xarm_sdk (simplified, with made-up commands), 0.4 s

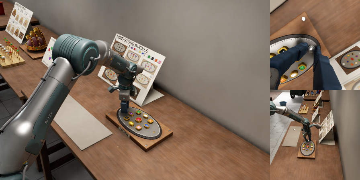R 727 123 49, 17 9 -98, 86 47 20, 23. Base. Camera -77 -452 785, 71 46 -54, 58 -81 7
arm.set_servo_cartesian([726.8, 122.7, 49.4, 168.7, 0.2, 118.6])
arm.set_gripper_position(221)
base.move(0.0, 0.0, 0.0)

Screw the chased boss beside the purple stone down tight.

arm.set_servo_cartesian([726.9, 115.4, 48.7, 168.9, 0.3, 77.8])
arm.set_gripper_position(115)
base.move(0.1, -0.1, 0.0)
